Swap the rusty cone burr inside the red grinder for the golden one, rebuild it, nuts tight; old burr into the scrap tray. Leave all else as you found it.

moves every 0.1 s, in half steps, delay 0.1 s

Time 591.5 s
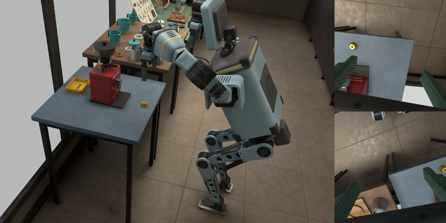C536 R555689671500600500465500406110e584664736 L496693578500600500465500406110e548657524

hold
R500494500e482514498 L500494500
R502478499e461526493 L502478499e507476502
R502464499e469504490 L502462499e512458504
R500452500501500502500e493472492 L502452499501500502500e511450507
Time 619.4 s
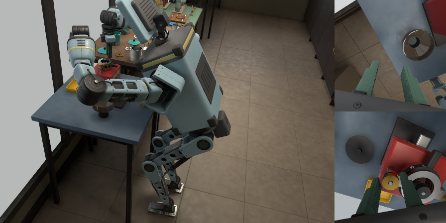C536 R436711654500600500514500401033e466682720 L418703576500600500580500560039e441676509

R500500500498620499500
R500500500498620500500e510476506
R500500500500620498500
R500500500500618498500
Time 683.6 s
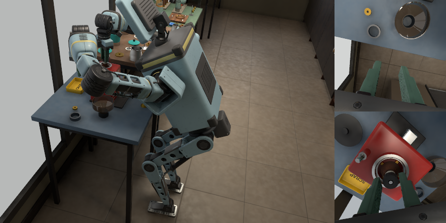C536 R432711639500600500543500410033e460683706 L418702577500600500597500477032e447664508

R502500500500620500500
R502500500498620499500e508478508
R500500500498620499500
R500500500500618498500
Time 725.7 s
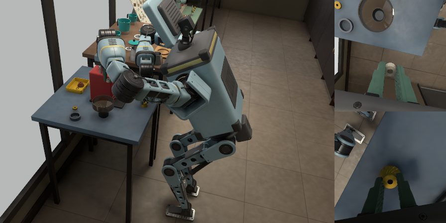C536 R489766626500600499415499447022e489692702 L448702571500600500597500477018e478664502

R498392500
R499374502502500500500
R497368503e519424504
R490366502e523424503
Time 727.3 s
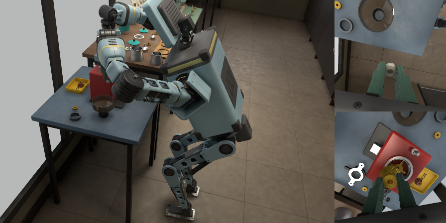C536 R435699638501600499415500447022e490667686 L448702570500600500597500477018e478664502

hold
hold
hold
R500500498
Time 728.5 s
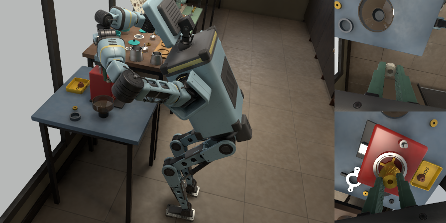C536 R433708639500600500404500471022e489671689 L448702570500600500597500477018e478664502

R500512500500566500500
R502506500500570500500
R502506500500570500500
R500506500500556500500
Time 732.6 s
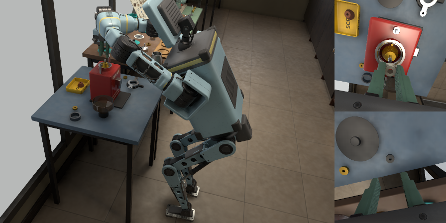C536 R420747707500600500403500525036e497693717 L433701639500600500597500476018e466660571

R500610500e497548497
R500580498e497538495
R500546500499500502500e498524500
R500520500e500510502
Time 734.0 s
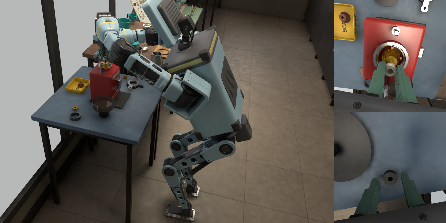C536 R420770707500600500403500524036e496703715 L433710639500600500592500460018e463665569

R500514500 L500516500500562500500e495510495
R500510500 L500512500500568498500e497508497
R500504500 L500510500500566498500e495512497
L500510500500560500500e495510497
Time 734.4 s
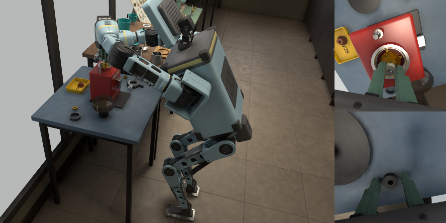C536 R419772707499600500403500524036e495704715 L433713639500600500563500422018e462667568

L500508500500544500500
R500500500500498500464 L500508500500528500500
L500504500500514500500
hold
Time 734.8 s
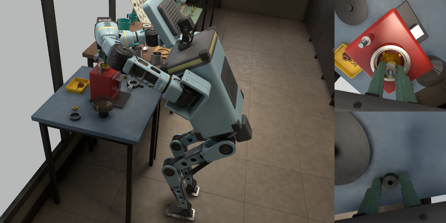C536 R419772707499600500403500523022e495705715 L433714638500600500542501409018e462669568

R500500500
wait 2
R500476500 L500502500500500500514
R500448500502498500500 L500500500
R498412500502482500500 L500480500
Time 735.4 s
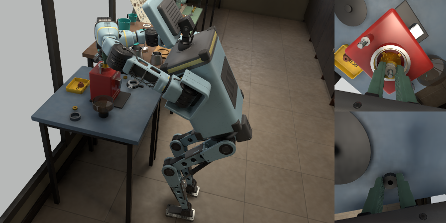C536 R419768707499600500403499523022e496702716 L433714639500600500542500409028e461669568

R500388498500462500500 L500458500
R502370491500448500500 L502444501
R506368480500440498500 L496448491500500500540
R509372459500434498500 L467478446500498500500
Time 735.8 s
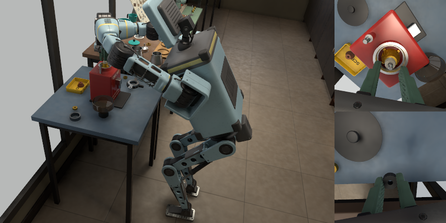C536 R420744705499600500400499492022e496689716 L433705638500600500542501409039e463665569

R510380440500430500500 L437512398e480506423
R514396419502426500500 L427532382500496498500e481516410
R518410403502426500500 L432536389500496500500e485518419
R521426390500426500500 L436538396500496500500
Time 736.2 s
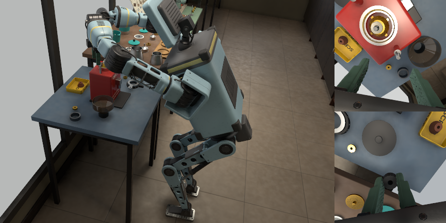C536 R422719691500600500419500442022e495678710 L420708618500600500544500410072e460668551

R524440383500428500500 L438538395500496500500
R526452375500430500500e488468449 L437544398498494500500
R525462373500434498500 L440554403498494500500
R526464375500440498500 L453576423500496500500
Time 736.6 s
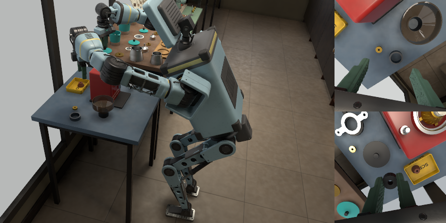C536 R428706665500600501460500408022e492671699 L407717596500600500547500412072e458675538

R524466383498448500500 L466600442500496500500e494544465
R519474407498464500500 L480616468500494500500e494550475
R514484437500478500500 L493622487e492554485
R505492470500490500500 L498624500500496500500e493558496
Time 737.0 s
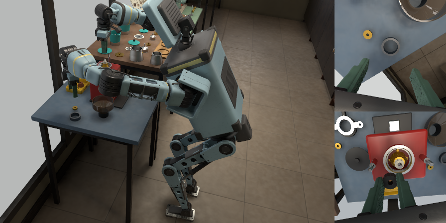C536 R432700642500600500493500400022e490668687 L400740585500600500551500414072e456686533

R500496492 L500616500e496550499
L500590502500498502500e496542501
L500558502e497530503
L500528500e499512502
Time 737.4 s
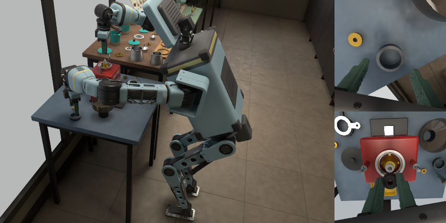C536 R433699639500600500496500400022e490667685 L400762585500600500552500415072e455695533

L500508500e500504500
L500500500
hold
hold
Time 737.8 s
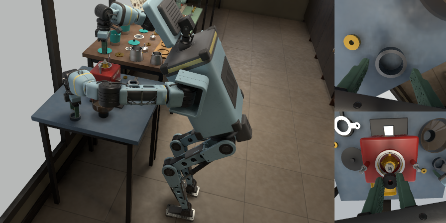C536 R433699639500600500496500400022e490667686 L400764585500600500552500415072e455696533

hold
L500498500
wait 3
R500518500 L498510500
R500534500500498500500 L500522498
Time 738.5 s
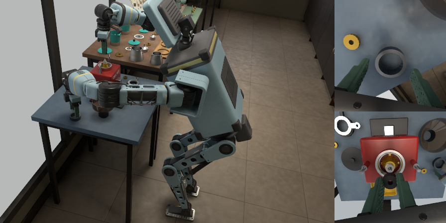C536 R433700639500600500496500400022e490668686 L400765585500600500552500415072e455696533

R500538502500490500500 L500526500
R500532500500478500500 L500522500
R500524500500456500500 L500516500
R500514500500438500500 L500510500
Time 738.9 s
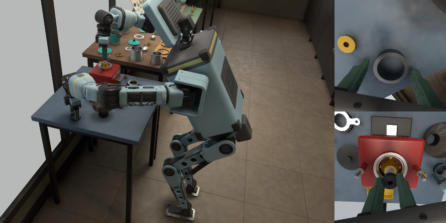C536 R433708639500600500514500401022e489672689 L400770584500600500552500415072e455699533

R500508500500434500500
R500508500500440500500
R500510500500462500500
R500508500 L500500500500500500460
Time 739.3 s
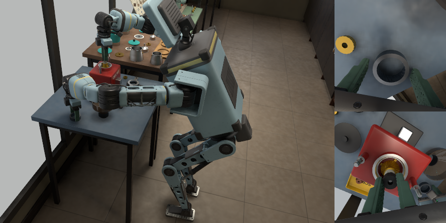C536 R433710639500600500553500415022e488674689 L400770585500600500552500415072e455699534

R500506500 L500500500500500500460
L500500500500500500460
L500500500500500500490
L500500500500500500490
L500500500500500500490
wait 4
R500506500500550500500
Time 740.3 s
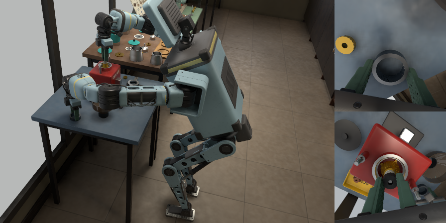C536 R433710639500600500553500415022e488674689 L400770585500600500552500415058e455699534

R500506500500600500500e504486501
R500506500500620500500e510468500
R500506500500622498500
R500506500500622498500
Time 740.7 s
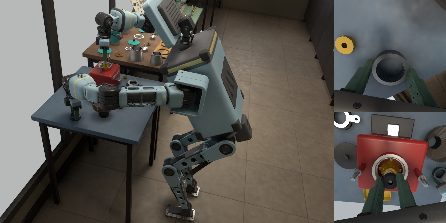C536 R433710639500600500487500401022e490670689 L400770584500600500552500415058e455699533

R500506500500622498500
R500506500500622498500
R500508500500620498500e505484497
R500508502500622498500
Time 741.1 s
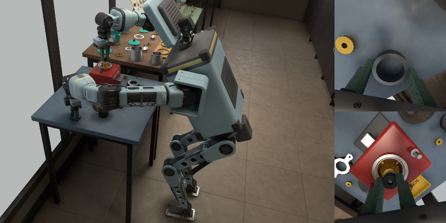C536 R433710639500600500414500448022e491667688 L400770584500600500552500415058e455699533

R500508502500620498500
R502508501500616498500
R502508501500610498500
R502508501500612498500
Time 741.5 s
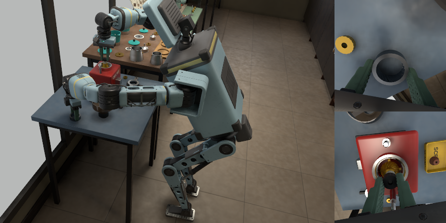C536 R432710639499600500405499531022e492664688 L400770584500600500552500415058e455699533

R502508501500616498500
R502508501500620498500
R502508501500622498500
R502508501499622496500
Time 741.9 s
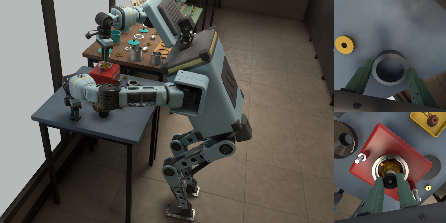C536 R432709639499600500462500592022e493661687 L400770584500600500552500415058e455699533

R504508501499622496500
R504510501501622496500
R504510501501620496500e509480486
R504510501500622498500
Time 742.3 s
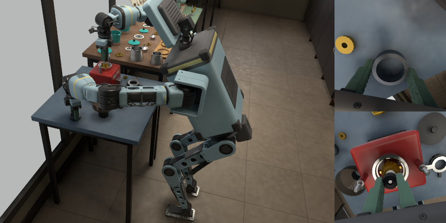C536 R432709639499600500548500588022e495658685 L400770584500600500552500415058e455699533

R504510501501622498500
R504510499501622496500
R504510499499620496500
R504510499500620498500
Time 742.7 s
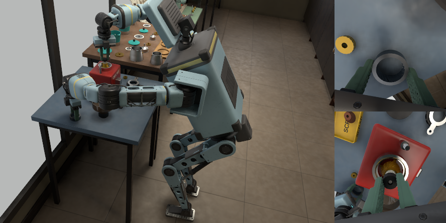C536 R432709639499600500599501517022e497654682 L400770585500600500552500415058e455699533

R504510501501620498500
R504510501501588496500
R502510501500538498500
R502510501500510498500
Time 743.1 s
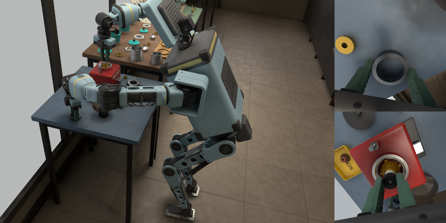C536 R432709639499600500586501449022e498651680 L400770584500600500552500415058e455699533

hold
R502510500501500498511
R502510500501466498500e492516510
R502508500500418498500e487526522
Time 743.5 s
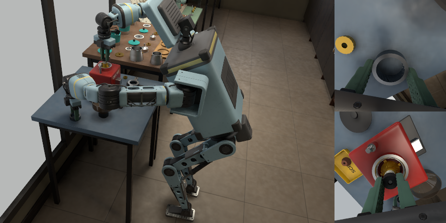C536 R433710639500600500587501451032e497653681 L400770584500600500552500415058e455699533

R500500502498390500500e489522523
R500498500500382500500
R500498500500380500500
R500500500500380500500
